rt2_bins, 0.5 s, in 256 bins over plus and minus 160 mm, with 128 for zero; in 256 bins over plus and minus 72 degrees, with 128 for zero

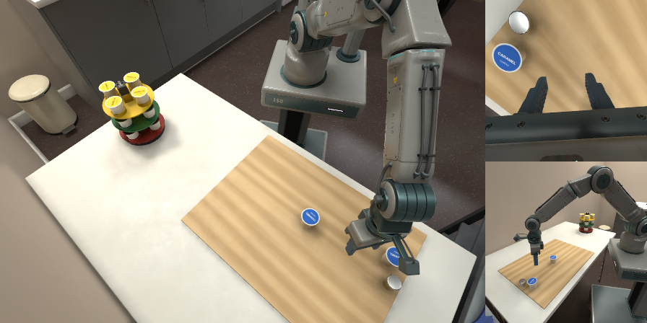R 635 218 109, 8 4 -100, 46 -89 0, 52. Base. Camera 862 5 743, -52 -16 -84, -26 97 -3

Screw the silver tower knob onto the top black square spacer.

0 159 197 112 124 135 143 134 128 128 128
